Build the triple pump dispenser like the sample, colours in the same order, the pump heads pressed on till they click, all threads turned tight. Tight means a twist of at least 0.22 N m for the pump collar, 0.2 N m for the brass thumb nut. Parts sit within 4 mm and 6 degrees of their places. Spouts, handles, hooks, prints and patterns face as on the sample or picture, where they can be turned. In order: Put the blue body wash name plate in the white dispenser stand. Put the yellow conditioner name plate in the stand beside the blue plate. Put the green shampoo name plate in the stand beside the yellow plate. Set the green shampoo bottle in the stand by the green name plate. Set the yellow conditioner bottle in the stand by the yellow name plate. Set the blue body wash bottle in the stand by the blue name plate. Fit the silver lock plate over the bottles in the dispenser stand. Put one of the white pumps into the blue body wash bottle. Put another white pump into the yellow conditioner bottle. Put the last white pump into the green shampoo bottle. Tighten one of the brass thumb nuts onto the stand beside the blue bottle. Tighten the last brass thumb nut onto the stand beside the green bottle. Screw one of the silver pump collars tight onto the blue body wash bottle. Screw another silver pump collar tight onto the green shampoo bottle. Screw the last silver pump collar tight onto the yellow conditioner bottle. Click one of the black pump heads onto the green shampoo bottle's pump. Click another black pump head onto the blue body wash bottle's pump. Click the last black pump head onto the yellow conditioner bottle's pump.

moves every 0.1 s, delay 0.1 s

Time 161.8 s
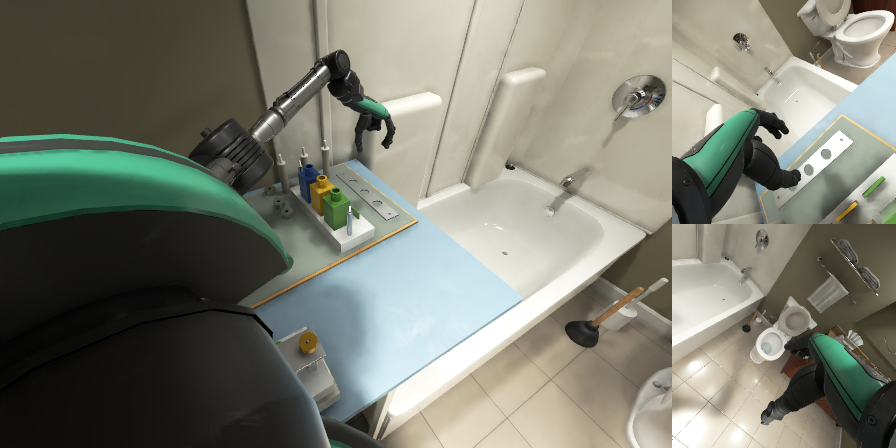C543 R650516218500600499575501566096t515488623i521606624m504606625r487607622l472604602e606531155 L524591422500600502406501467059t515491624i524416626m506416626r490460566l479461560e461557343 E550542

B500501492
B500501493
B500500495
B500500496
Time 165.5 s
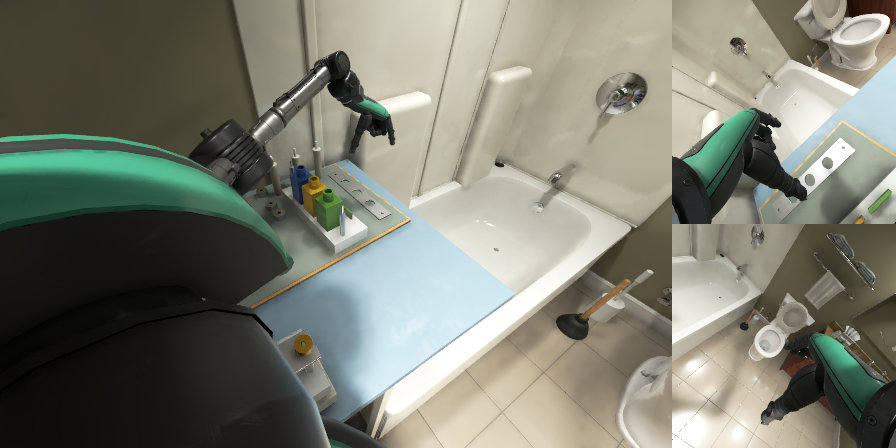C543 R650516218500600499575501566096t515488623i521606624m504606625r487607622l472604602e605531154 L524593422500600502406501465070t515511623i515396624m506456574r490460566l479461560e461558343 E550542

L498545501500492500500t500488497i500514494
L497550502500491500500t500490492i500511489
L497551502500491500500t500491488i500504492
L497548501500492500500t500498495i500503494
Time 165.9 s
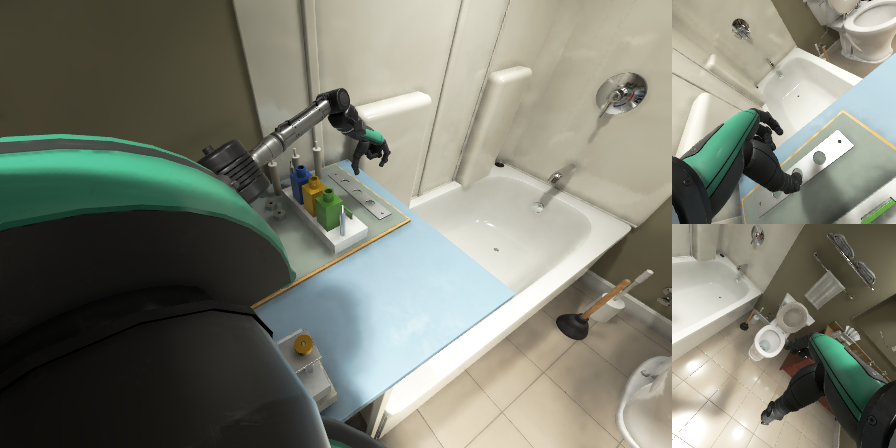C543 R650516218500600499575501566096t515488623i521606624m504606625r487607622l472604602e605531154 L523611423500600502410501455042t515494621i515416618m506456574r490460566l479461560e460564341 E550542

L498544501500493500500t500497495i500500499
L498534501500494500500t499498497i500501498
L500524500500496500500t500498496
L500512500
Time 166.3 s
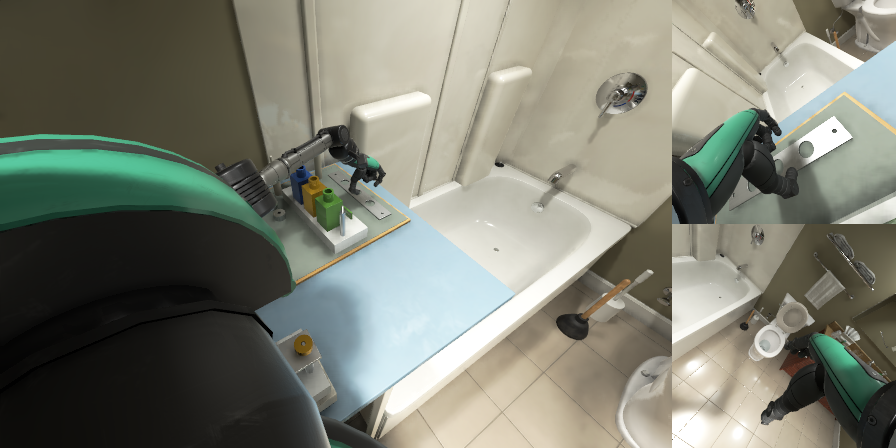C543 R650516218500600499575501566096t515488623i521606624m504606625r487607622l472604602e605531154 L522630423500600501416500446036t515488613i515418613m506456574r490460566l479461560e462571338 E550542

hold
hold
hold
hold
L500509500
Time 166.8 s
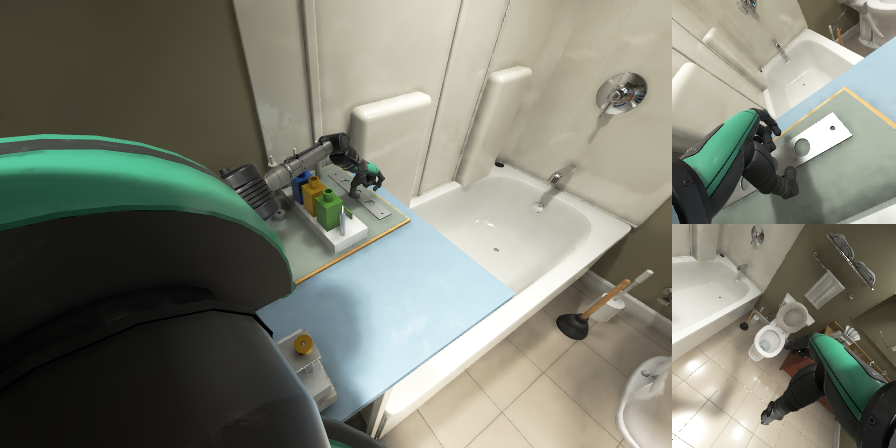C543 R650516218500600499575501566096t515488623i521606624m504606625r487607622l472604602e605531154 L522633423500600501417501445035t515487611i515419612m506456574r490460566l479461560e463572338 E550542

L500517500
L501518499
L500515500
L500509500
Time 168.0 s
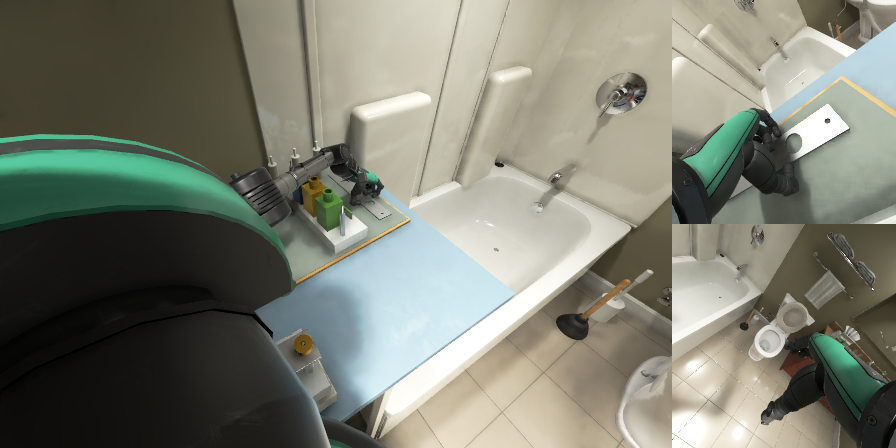C543 R650516218500600499575501566096t515488623i521606624m504606625r487607622l472604602e605531155 L522641423500600501417501445027t516483607i516425608m506456574r490460566l479461560e468573337 E550542

Lm500500497
Lm500500498r500499498l501500498
Lm500500498
L500501499
L503499495
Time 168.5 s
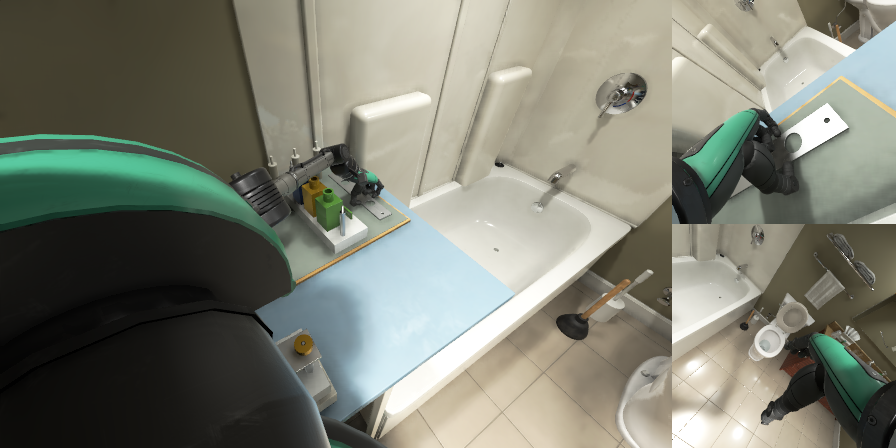C543 R650516218500600499575501566096t515488623i521606624m504606625r487607622l472604602e605531155 L522641423500600501417501445027t516482606i516424607m506456570r490459562l479460556e468574337 E550542

L507498490
L510498484
L512500481e484502497
L512500481t501495499i501506499m500500498r500499498l500499499
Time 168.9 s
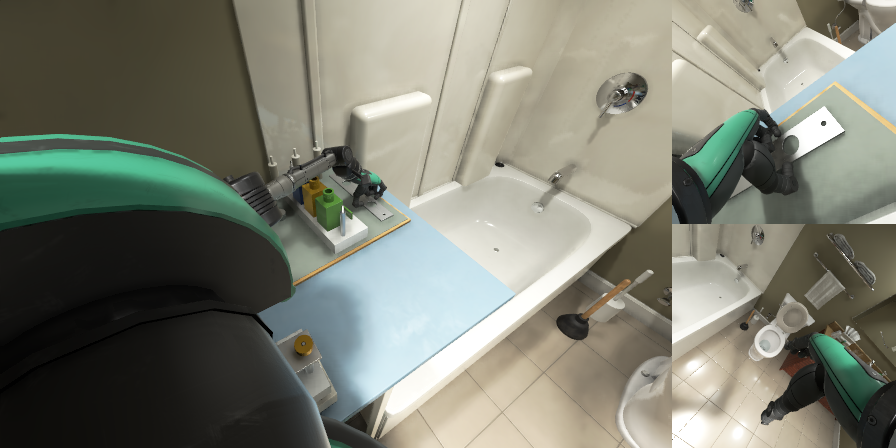C543 R650516218500600499575501566096t515488623i521606624m504606625r487607622l472604602e606531154 L524640419500600501417501445027t516482607i516424607m506456569r490459562l479460556e463575336 E550542

L511500483
L507501489t501493499i501508498m500500498r500499498l500499498
Lt501495499i501506499
Lt500498500i500502500m500500501r500501500l500501500
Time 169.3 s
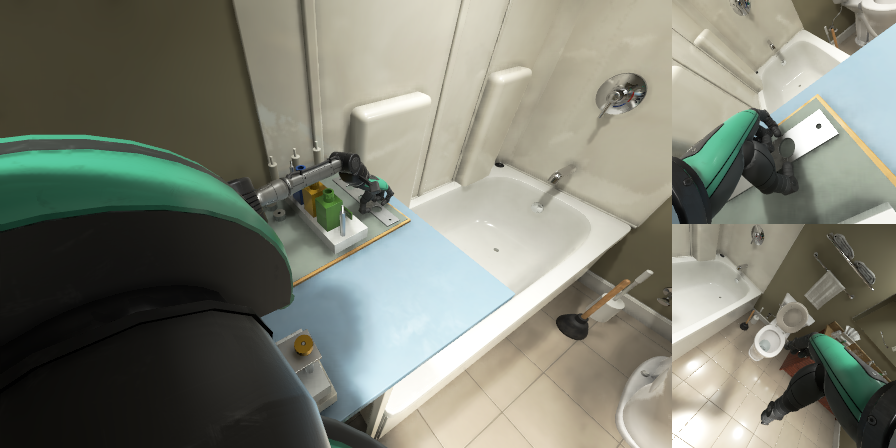C543 R650516218500600499575501566096t515488623i521606624m504606625r487607622l472604602e605531154 L529640413500600502417501445026t516482607i516424608m506456567r490458560l479459555e458576335 E550542

Lt500501500i500499500r500500501l500501501
Li500498500r500500501l500500501
Lt499502500i500497500
Lt499503502i499497502
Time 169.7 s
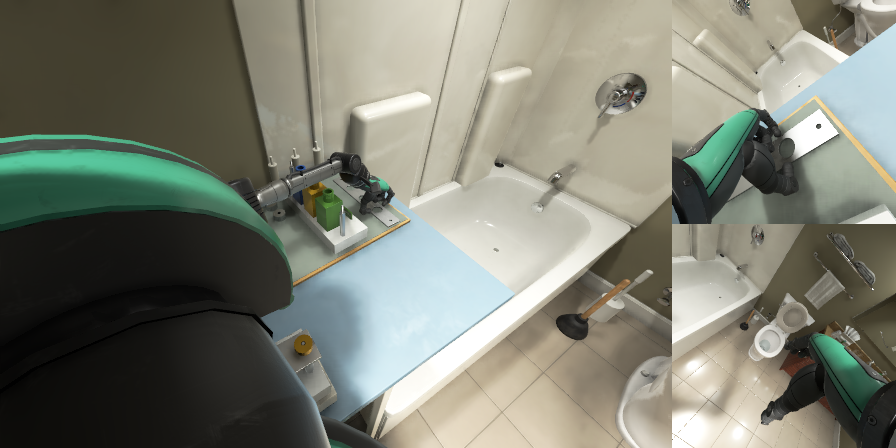C543 R650516218500600499575501566096t515488623i521606624m504606625r487607622l472604602e605531154 L529641413500600501417501445028t516482607i516423607m506456568r490458561l478460555e458576335 E550542

Lt499505505i499496505m500500501r500500501l500500501
Li499496505m500500503r500501503l500501502
Lt500505504i499496504m500500504r500502503l501501503
Li499496503m500500504r500501503
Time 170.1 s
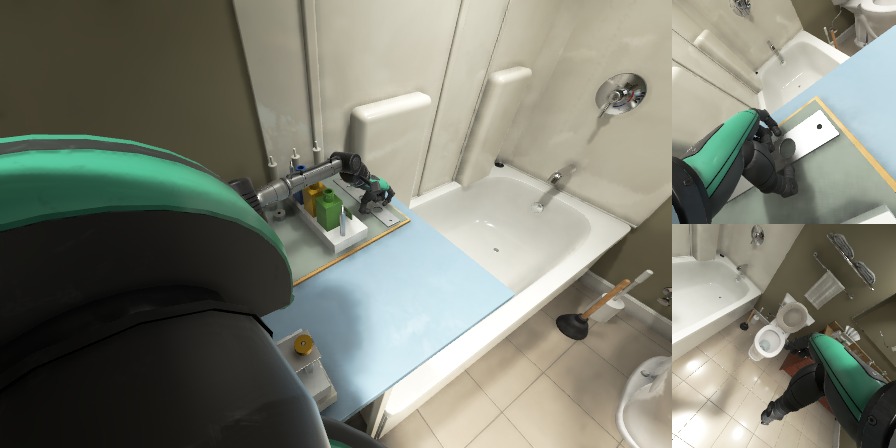C543 R650516218500600499575501566096t515488623i521606624m504606625r487607622l472604602e605531155 L529640413500600502417501445032t515485610i515421611m506456569r491459562l478460556e458576336 E550542

Lt500505502l500500502
Li500496502m500500502r499500502
Lt501505501
Li500495501r500500501
Lt501505501
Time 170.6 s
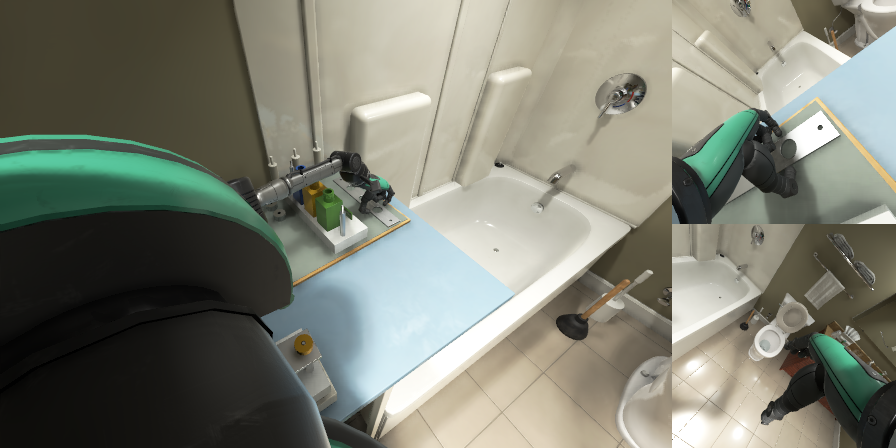C543 R650516218500600500575501566096t515488623i521606624m504606625r487607622l472604602e605531155 L529639413500600502417501445034t515487612i516420613m506456574r490460566l478461559e458575336 E550542

L499503500i499495500
L498495502t501505500i499495500
L495487506
L490484516t500500499i500501499
L485488524t499497499i500503499
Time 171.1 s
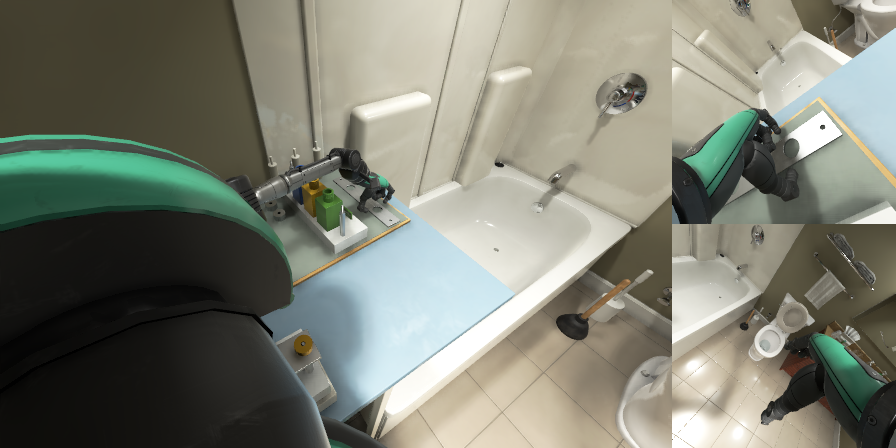C543 R650516218500600499575501566096t515488623i521606624m504606625r487607622l472604602e605531154 L528637414500600501417500445041t516491612i515415613m506456574r490460566l478460559e458574336 E550542

L485493522t499497500
L489496516i500502500
L495498508
hold
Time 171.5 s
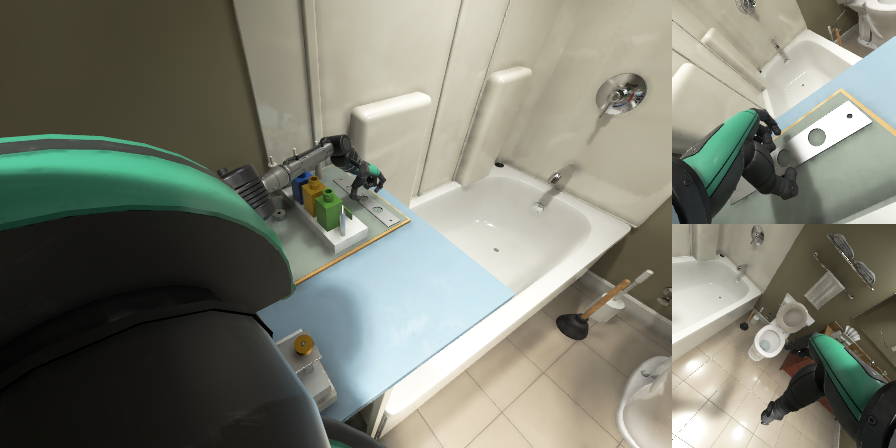C543 R650516218500600499575501566096t515488623i521606624m504606625r487607622l472604602e605531154 L522634422500600501417500445037t515488612i515418613m506456574r490460566l478460559e463572338 E550542

hold
L497508503i500501500
L495516506500499501500t500499499i500501499
L497518505
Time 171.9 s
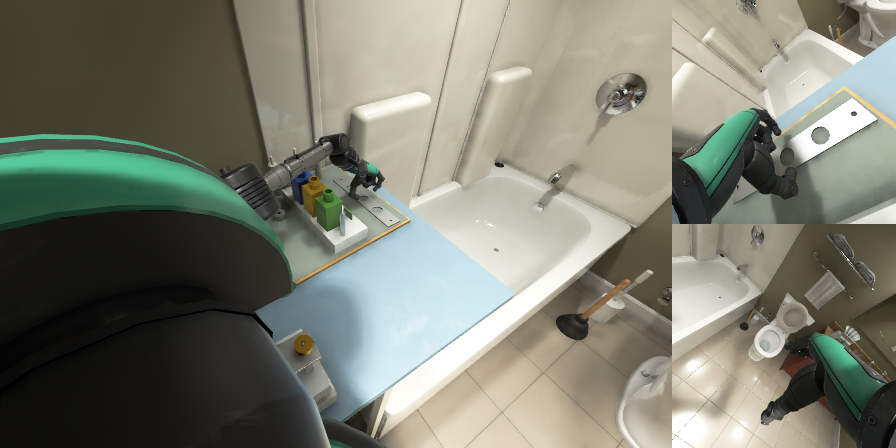C543 R650516218500600499575501566096t515488623i521606624m504606625r487607622l472604602e605531155 L521635424500600501417500445036t515488612i515418613m506456574r490460566l478460559e464572338 E550542

L499517502501499500500
L500510500
Li500499500
L500506499t501496496i501505496
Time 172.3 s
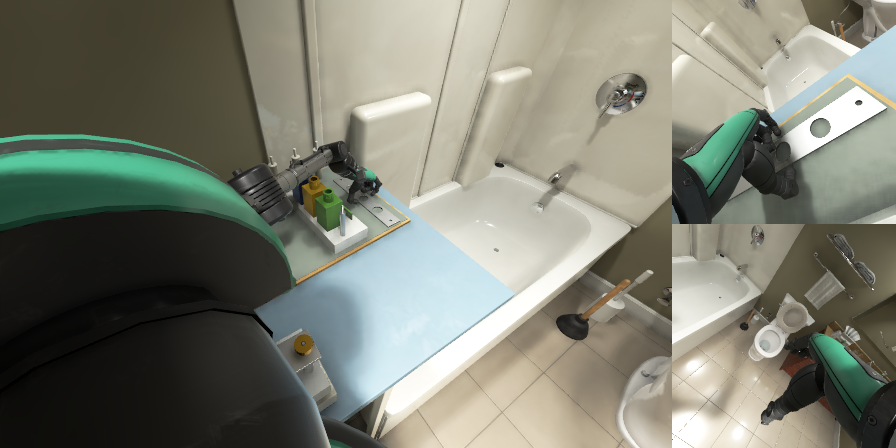C543 R650516218500600500575501566096t515488623i521606624m504606625r487607622l472604602e605531155 L520640425500600502417501444035t515487610i515419612m506456574r490460566l478460559e469572338 E550542

Lt501496496
Lt501496497i501505497
Lt501495499i501504499
Lt501500500i500505500
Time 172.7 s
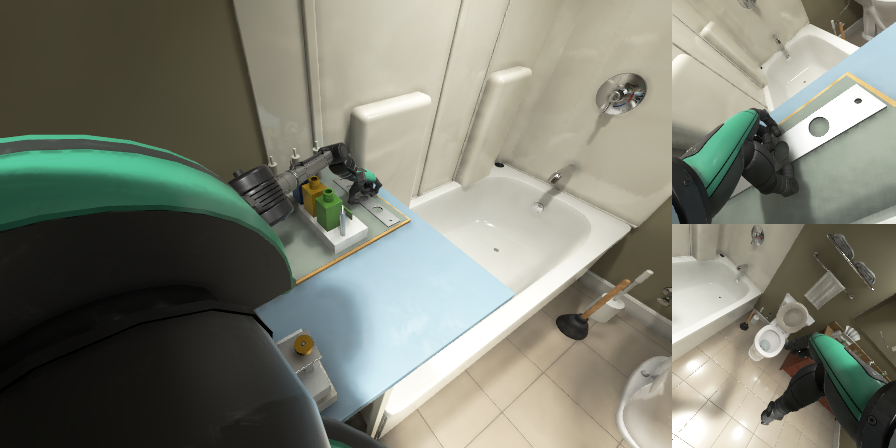C543 R650516218500600499575501566096t515488623i521606624m504606625r487607622l472604602e605531154 L520641425500600502417501443029t516483607i516423607m506456574r490460566l478460559e469573338 E550542

Lt500498500i500502500
Lt500496499i500504499m500500498r500500498l501500499
Lm500500497r500500497l501500498
Lt501495499m500500497
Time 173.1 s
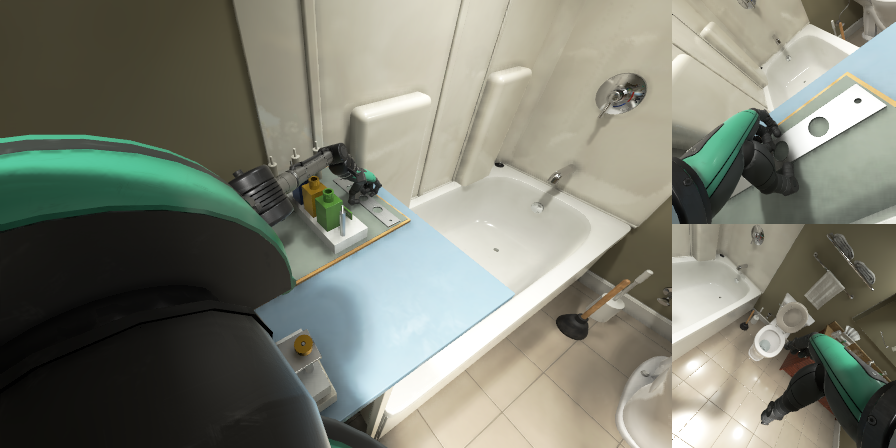C543 R650516218500600499575501566096t515488623i521606624m504606625r487607622l472604602e605531154 L520641425500600502417501444027t516482606i516424607m506456573r490460565l479460559e469573338 E550542

Li501505499m500500497r500499498l500500498
Lr500499498
Lt500496499
hold
L500498500
L500493500
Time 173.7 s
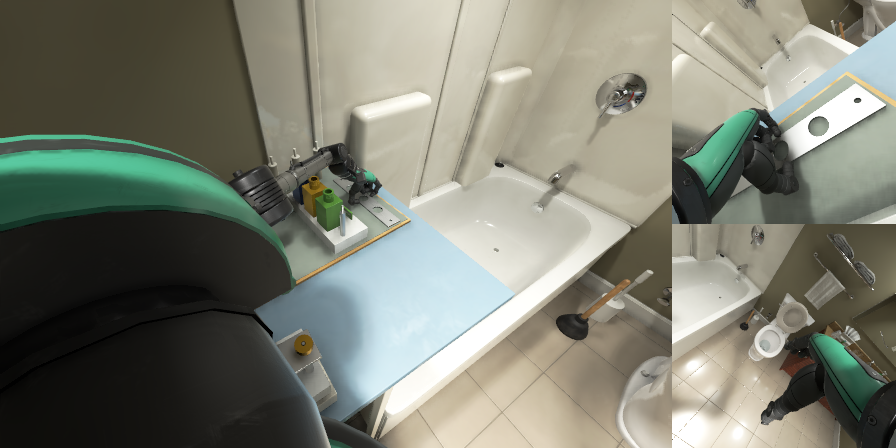C543 R650516218500600499575501566096t515488623i521606624m504606625r487607622l472604602e605531154 L520641425500600502417501444027t516482607i516424607m506456570r490459562l479460556e469573338 E550542

L499484499
L497472498t500495499i500506499m500500498r500500499l500499499
L492462495500499500500r499499498l500499498
L486455491t501493499i501507498m500500498
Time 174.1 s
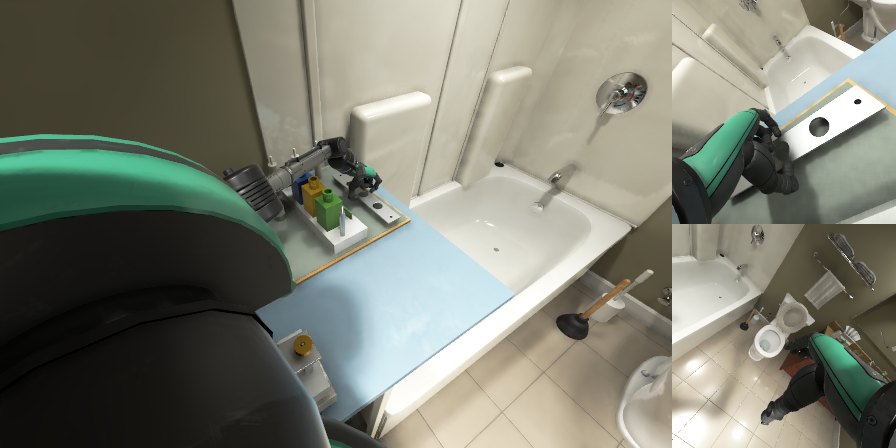C543 R650516218500600499575501566096t515488623i521606624m504606625r487607622l472604602e605531154 L520635424499600502417500444026t516482607i516424608m506456569r490459562l479460556e463572338 E550542

L479454487t501492498i501508497m500500498r500499498l500500498e455480499
L473456484
L469460482499499500500t500491498i501509497m500499498r500499498l500499498
L466463480t500490497i502510496r500499498
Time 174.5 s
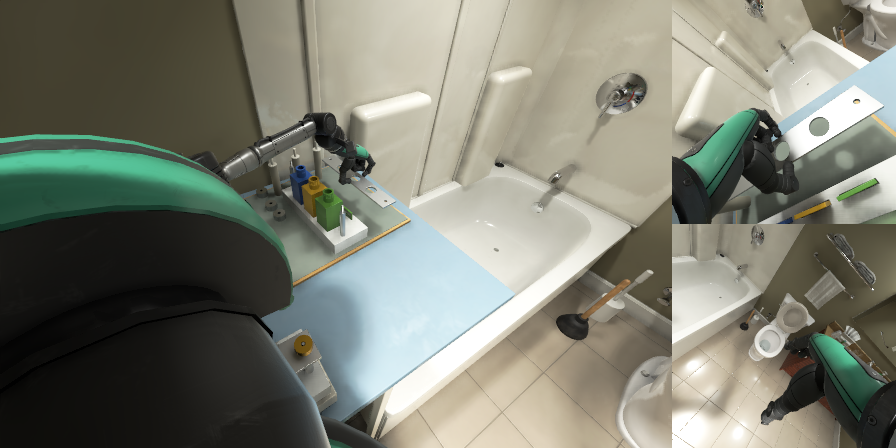C543 R650516218500600499575501566096t515488623i521606624m504606625r487607622l472604602e605531154 L512616419499600503418501443026t517482607i516424608m506456566r490458559l478460553e444564337 E550542

L465467479i502511496m501499498
L468470478500500500500e467422489
L470474478e479418485
L465481479m500500499r500500498l500500499e485435480
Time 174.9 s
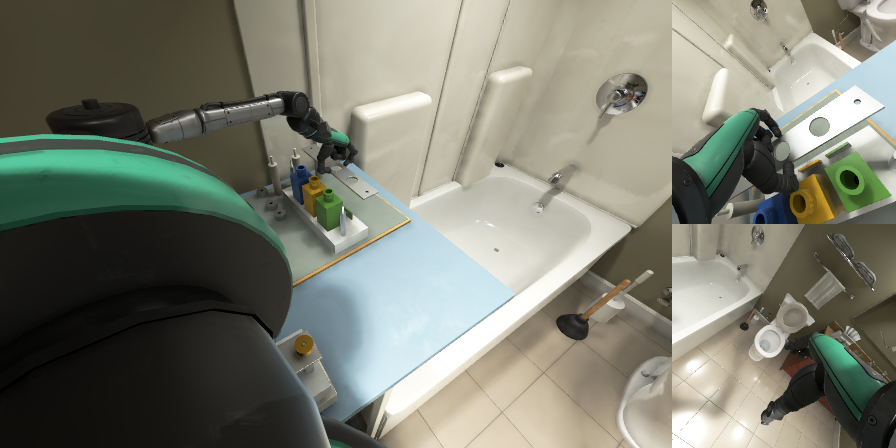C543 R650516218500600499575501566096t515488623i521606624m504606625r487607622l472604602e606531154 L499602410499600503418501443027t517481607i517424608m507455564r490457557l478458552e427539332 E550542

L466492482
L477505489500499500500
L489514496
L496510500
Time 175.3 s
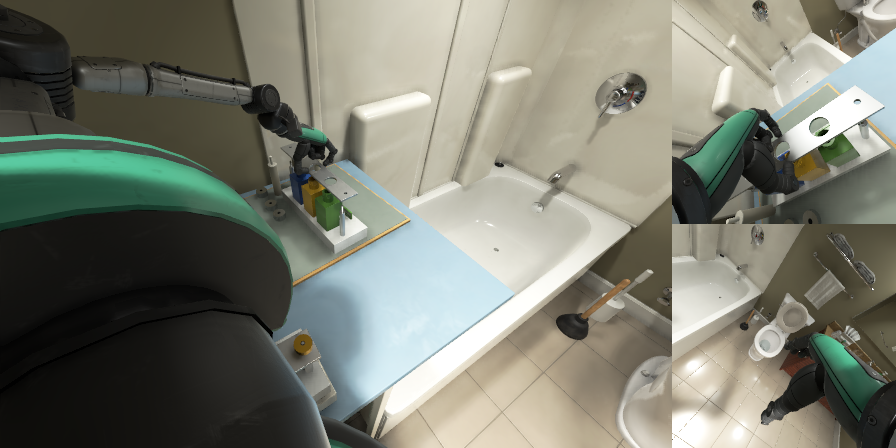C543 R650516218500600500575501566096t515488623i521606624m504606625r487607622l472604602e605531155 L486598402499600503418501442027t517481607i517424608m507455563r490457556l478458551e421520325 E550542

hold
hold
hold
L500499499
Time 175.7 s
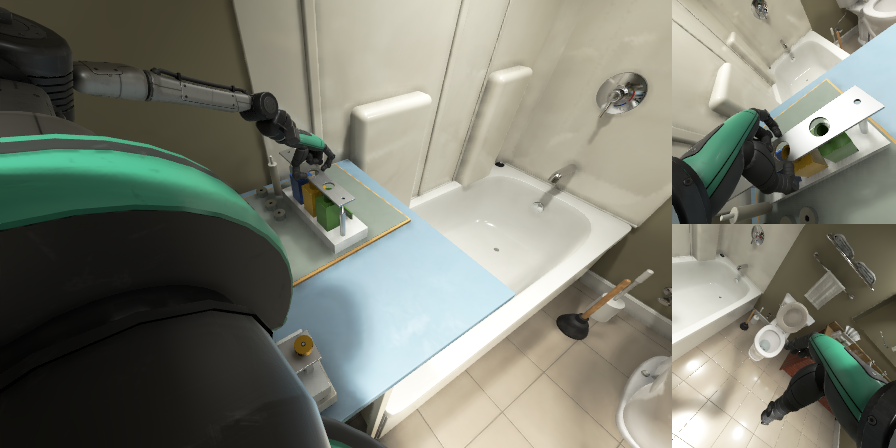C543 R650516218500600499575501566096t515488623i521606624m504606625r487607622l472604602e605531154 L485601402499600503419501442027t517481607i517424608m507455563r490457556l478458551e421521325 E550542

hold
L500500500498500499500
L499501501496501498500
L499504501497501498500
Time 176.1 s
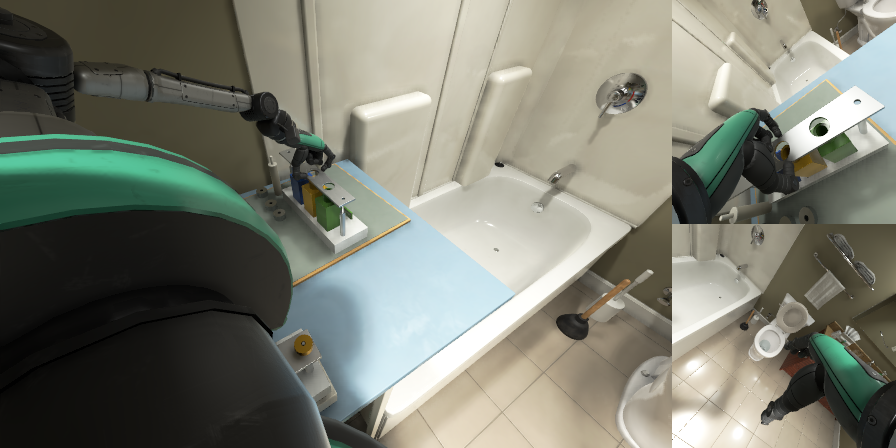C543 R650516218500600499575501566096t515488623i521606624m504606625r487607622l472604602e605531154 L485601402499600502419500442027t517481607i517424608m507455563r490457556l478458551e421521325 E550542

L500508500499501499500
L500508500
L500505500
L500504500
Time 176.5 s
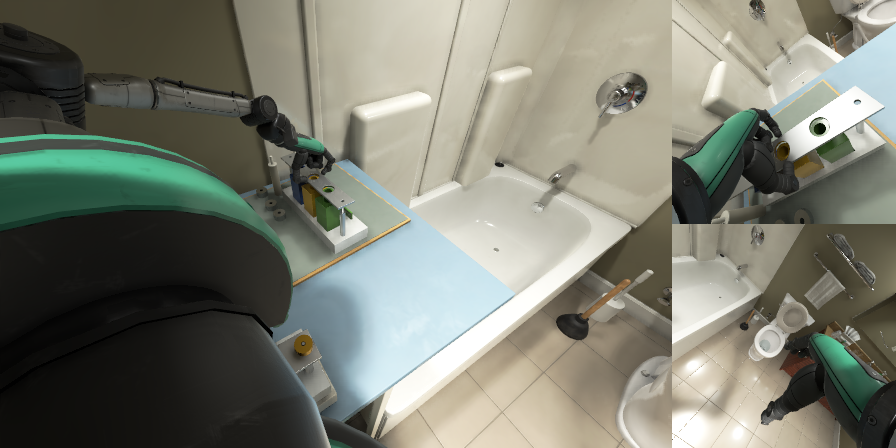C543 R650516218500600499575501566096t515488623i521606624m504606625r487607622l472604602e605531154 L485604402501600499418500443027t517481607i517424608m507455563r490457556l478458551e421525326 E550542

L500504500
L500503500
L500503500
L500504500
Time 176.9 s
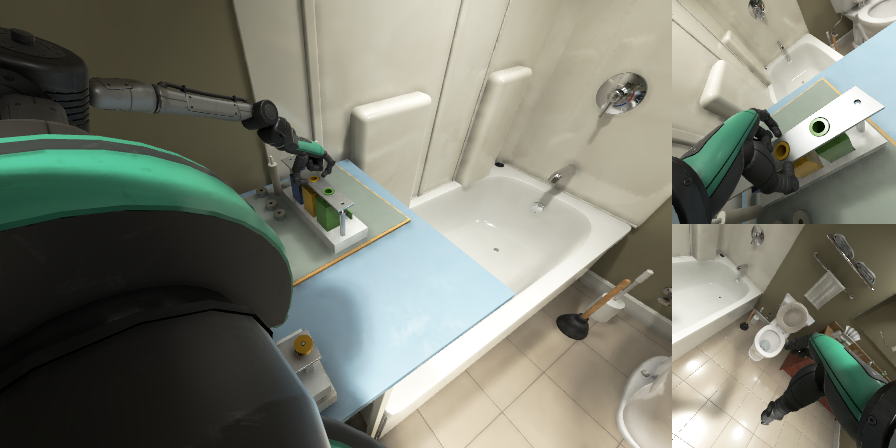C543 R650516218500600499575501566096t515488623i521606624m504606625r487607622l472604602e605531154 L485606402501600499418500443027t517481607i517424608m507455563r490457556l478458551e421526327 E550542

L500504499
L500502499
L500500500
hold
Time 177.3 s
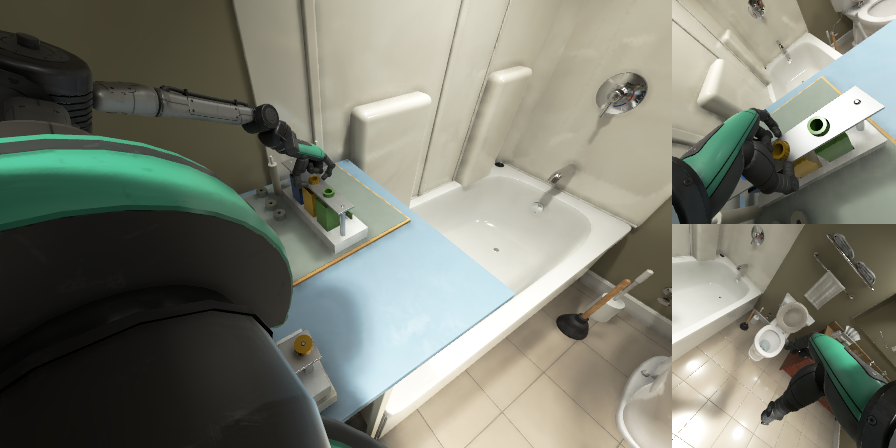C543 R650516218500600499575501566096t515488623i521606624m504606625r487607622l472604602e605531154 L485608402501600499418500443027t517481607i517424608m507455563r490457556l478458551e421526327 E550542

L500499500
hold
L500501500
L500504500
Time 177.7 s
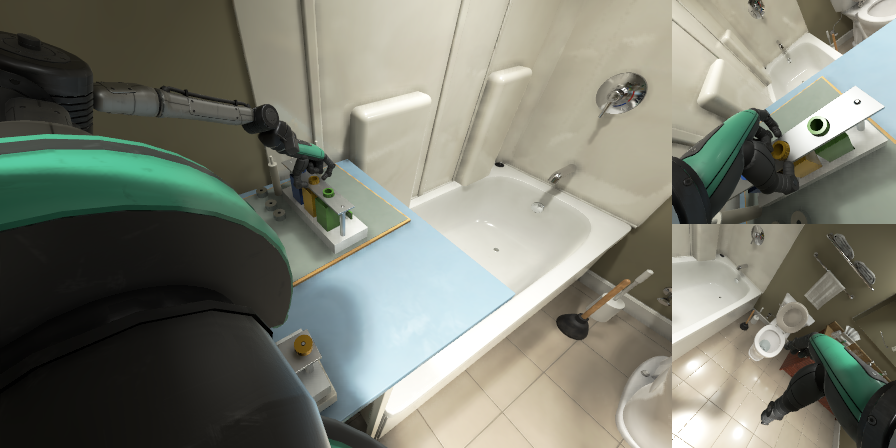C543 R650516218500600499575501566096t515488623i521606624m504606625r487607622l472604602e605531154 L485608402501600499418500443027t517481607i517424608m507455563r490457556l478458551e421526327 E550542

L500504500
Lt499491497i501510497
Lt500496499i501504499
L500499499t500501500i500499500
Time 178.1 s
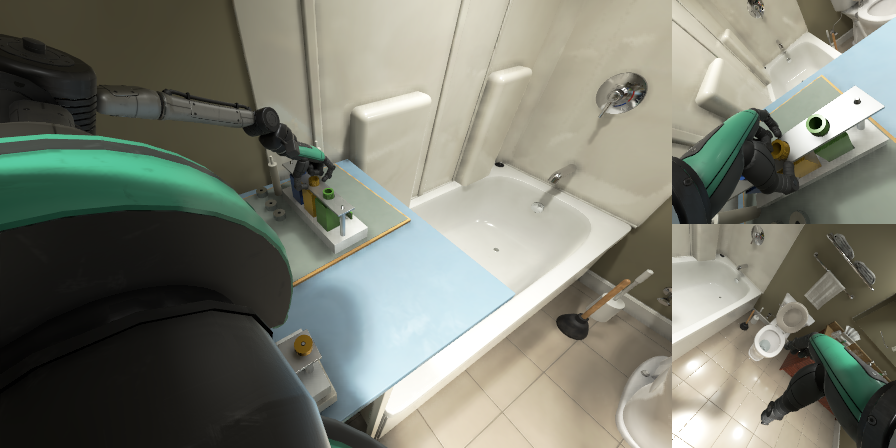C543 R650516218500600499575501566096t515488623i521606624m504606625r487607622l472604602e605531154 L485610402501600499418500443027t517481607i516424608m507455563r490457556l478458551e422527327 E550542

hold
Lt499502501i500498500
Lt499507507i499493507m500501505r500502504l501501504
Lt499507506m500502507r500501504l500501503
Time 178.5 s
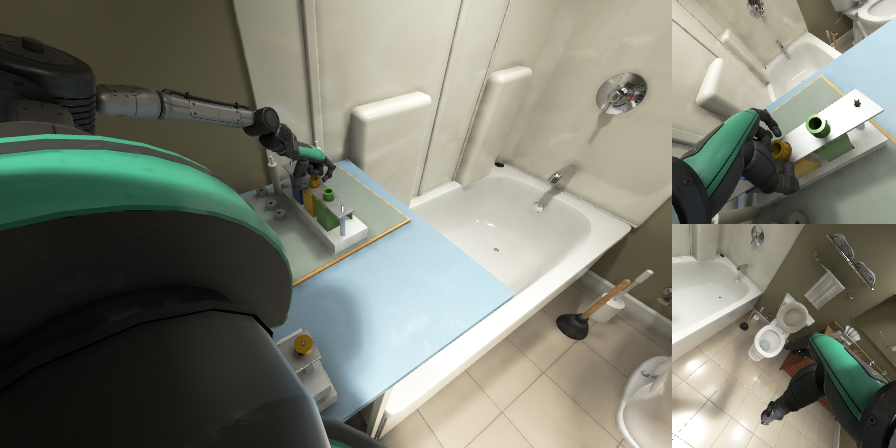C543 R650516218500600499575501566096t515488623i521606624m504606625r487607622l472604602e605531155 L485609402501600499418500443028t516482607i517423608m507455563r490457556l478458551e422527328 E550542

Li499496505m500501507r500502507l501502505
Lm499500506l500500503
Lr500500504l500500503
Lr500500502l500500502
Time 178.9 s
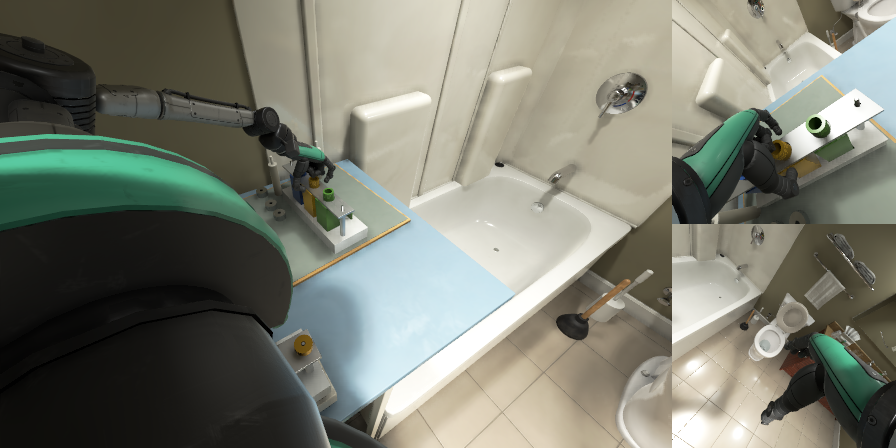C543 R650516218500600499575501566096t515488623i521606624m504606625r487607622l472604602e605531154 L485609402501600499418500443038t516489613i515417615m506457572r490460563l478460556e422527327 E550542

Lm500500502r500500502
Ll501500501
Ll501500501
L500495500
L500487500l500501501
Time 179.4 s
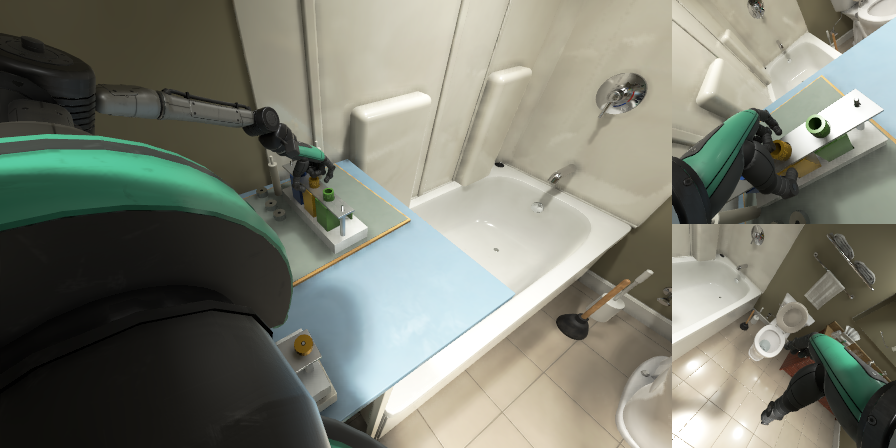C543 R650516218500600499575501566096t515488623i521606624m504606625r487607622l472604602e605531155 L485609402501600499418500443038t516489613i515417615m506457574r490460566l479460559e422527327 E550542

L500482500
L500483500
L500489500
L499495500
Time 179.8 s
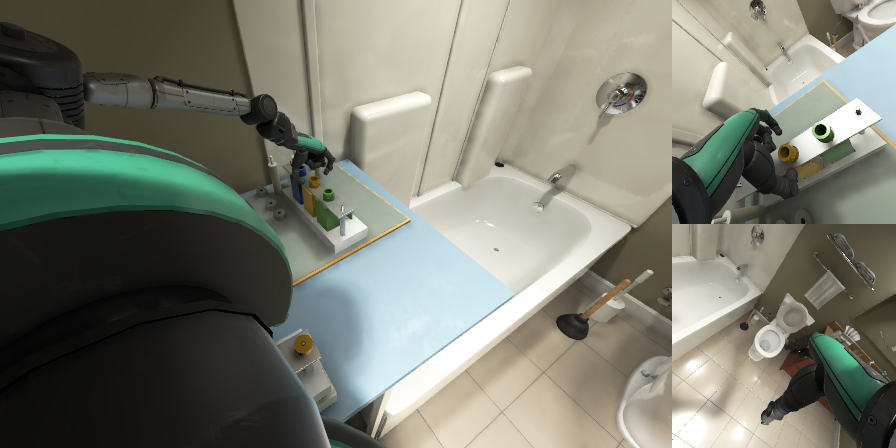C543 R650516218500600499575501566096t515488623i521606624m504606625r487607622l472604602e605531155 L485603402501600499418500443038t516489613i515417615m506457575r490460566l479461560e421524326 E550542

hold
hold
hold
Lt500501502i500498502m500500502
Lt501506507i501492507m499498515
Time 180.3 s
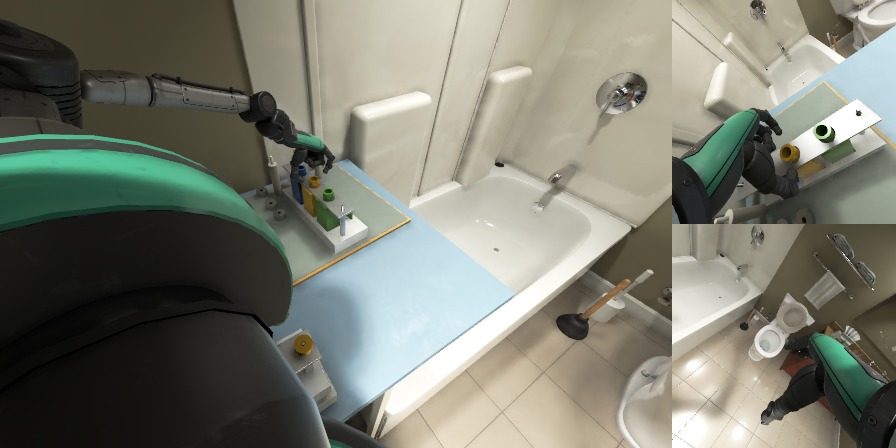C543 R650516218500600499575501566096t515488623i521606624m504606625r487607622l472604602e605531154 L485602402501600499418500443038t516489614i515417615m506457575r490460566l479461560e421524326 E550542

Lt501514510i504484509m499486536
Lt499518507i505483506m500455545
Lt499515503i506488502m501442532
Lt501507500i505495500m501455512
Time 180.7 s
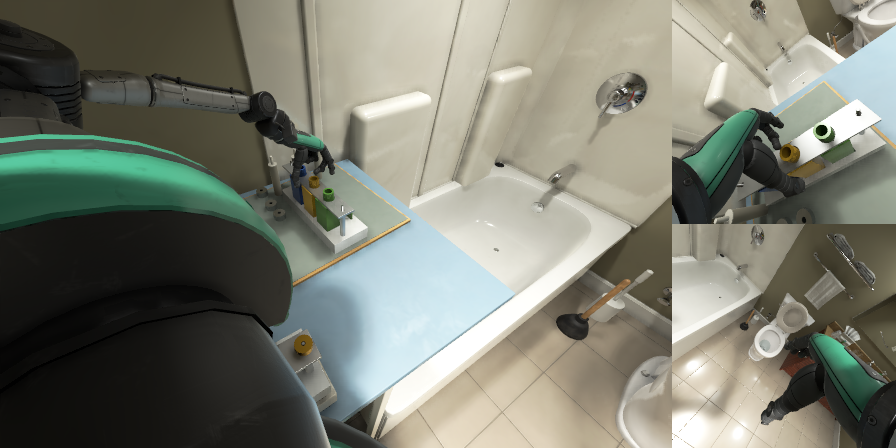C543 R650516218500600499575501566096t515488623i521606624m504606625r487607622l472604602e605531154 L485602402501600499418500443079t516507624i520397625m505428621r490460566l479461560e421524326 E550542

Lt500504499m501478500
hold
hold
Lm500499500
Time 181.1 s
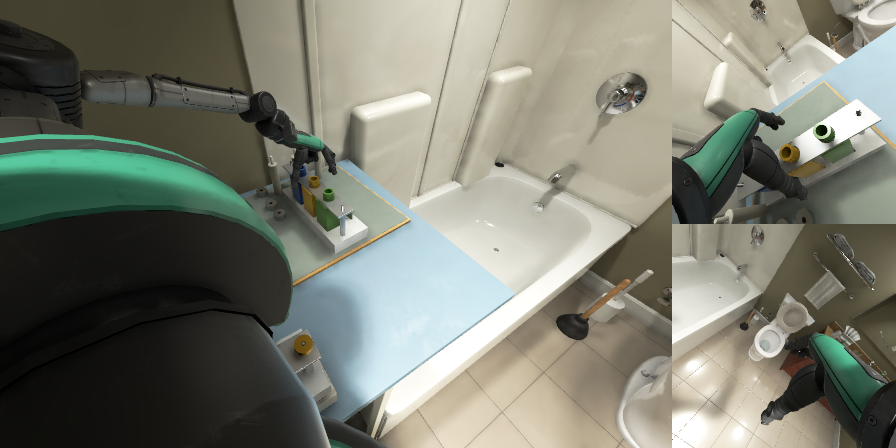C543 R650516218500600499575501566096t515488623i521606624m504606625r487607622l472604602e605531154 L485602402501600499418500443096t515512623i524394624m506394625r490460566l479461560e421524326 E550542

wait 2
L500496508500496499500t500492502i500506501m500504500
L499493517501491498500t500486502i500511501m500509500
L499489525502487498500t500484501i500514500m500512500
L499487531502484499500t499488500i500512500m500513500
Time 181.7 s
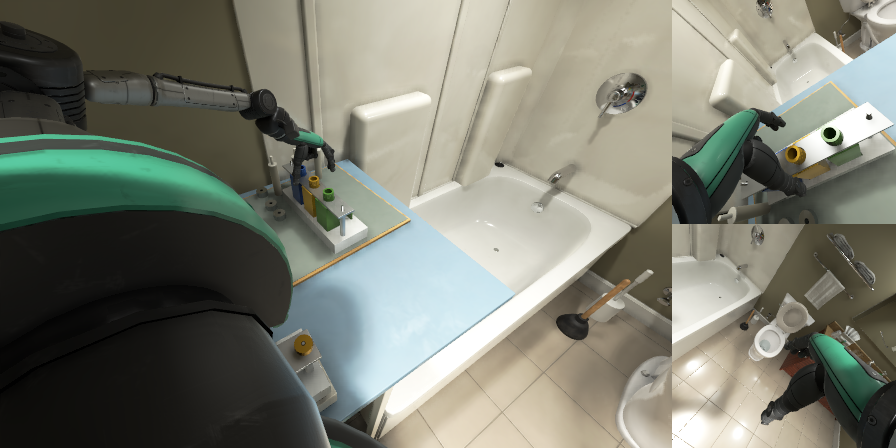C543 R650516218500600499575501566096t515488623i521606624m504606625r487607622l472604602e605531155 L485601406502600500422502438090t516505624i524401625m506398625r490460566l479461560e421524327 E550542

L499486534502482499500t499490500i500512500m500512500e510504509
L499485535503482499500t500488500i500513500m500512500
L499486533503483499500t500487500i500512500m500512500
L501486531503485499500t500489500i500512500m500512500
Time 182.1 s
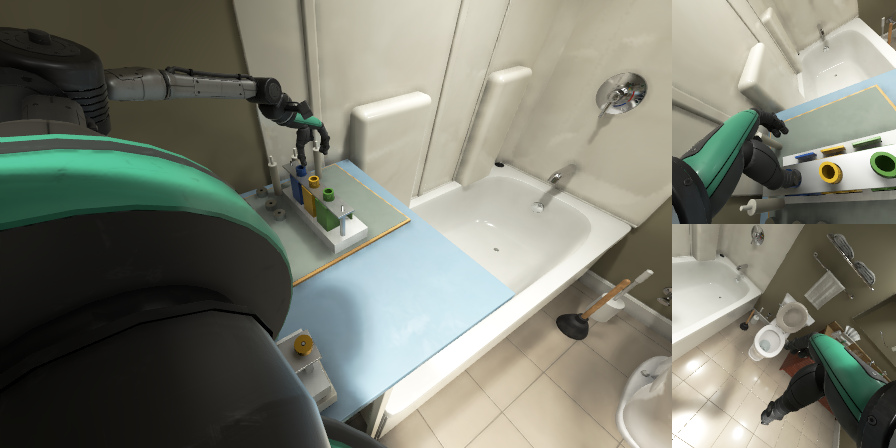C543 R650516218500600499575501566096t515488623i521606624m504606625r487607622l472604602e605531154 L484594420504600504439505421058t515489625i524418625m506414625r490460566l479461560e425527330 E550542

L498488529504486499500t500491500i500512500m500512500e506561506
L495491528503485499500t500491500i500511500m500512500e515565506
L499492527503486499500t500490500i500505500m500511500e525546509
L502492529503486500500t500496500i500504500m500505500e532527512
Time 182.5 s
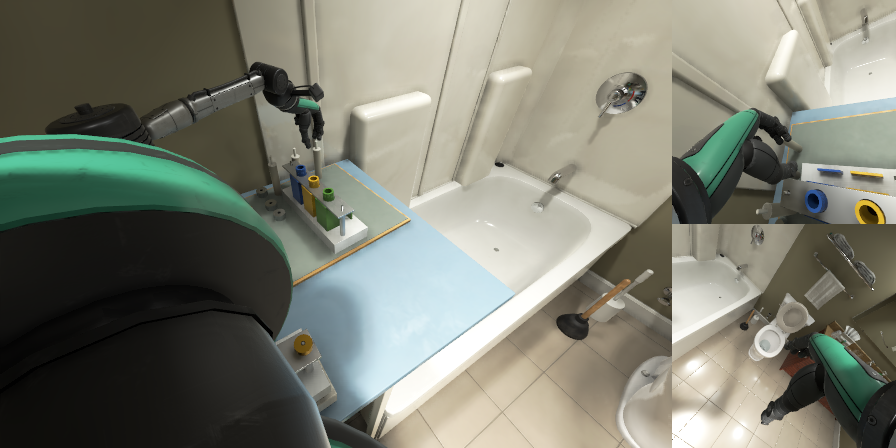C543 R650516218500600499575501566096t515488623i521606624m504606625r487607622l472604602e605531155 L483590431505600508457509410033t515477625i524432625m506428625r490460566l479461560e429549333 E550542

L502493534503484501500i500501500m500501500e539516514
L502497536504482501500t501488496i499508498m500505498r500500499l500500499
L502504536504482501500t500497499i500501500m500501500r500500501l501500500
L502514529504483501500t501489497i499505499m500505498r500500499l500500499
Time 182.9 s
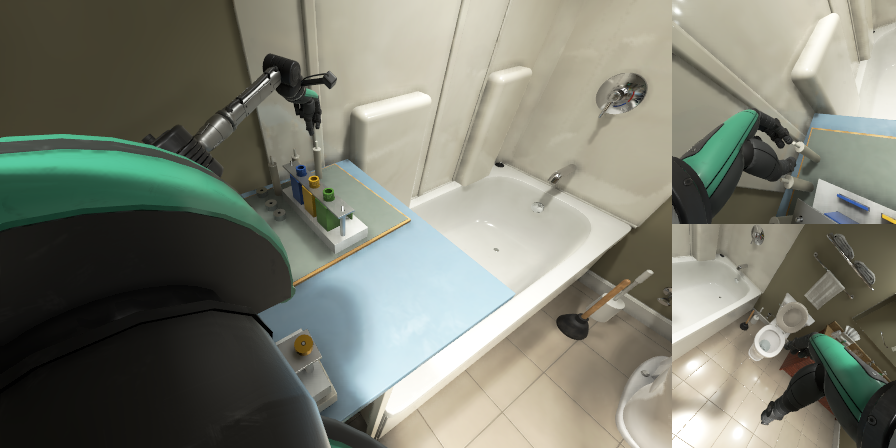C543 R650516218500600499575501566096t515488623i521606624m504606625r487607622l472604602e605531155 L482588447503599512483513402016t515469624i523438625m506436625r490460565l479461559e445557340 E550542

L502522520504484501500t500505502i501497501m500499501r500500501l500500501
L501522512504488502500
L501518505503492501500
L500510501502496501500
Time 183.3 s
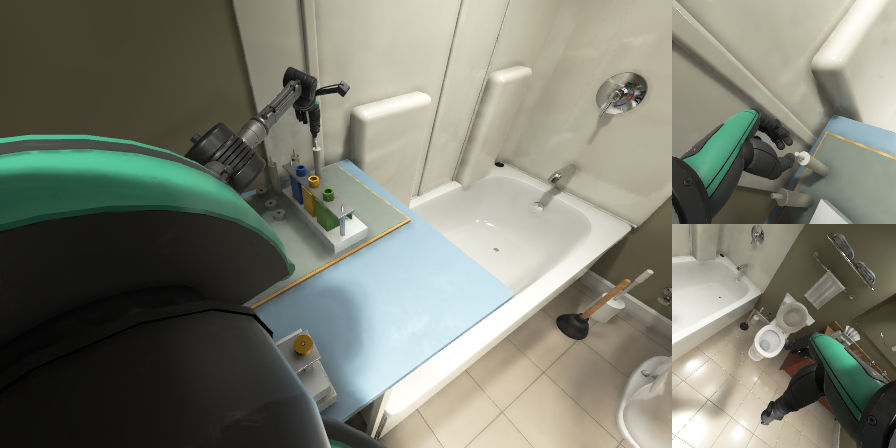C543 R650516218500600499575501566096t515488623i521606624m504606625r487607622l472604602e605531154 L482597456499599516506516402014t515467624i524439625m506438625r490460566l479461560e459558343 E550542

hold
hold
L500499501
hold
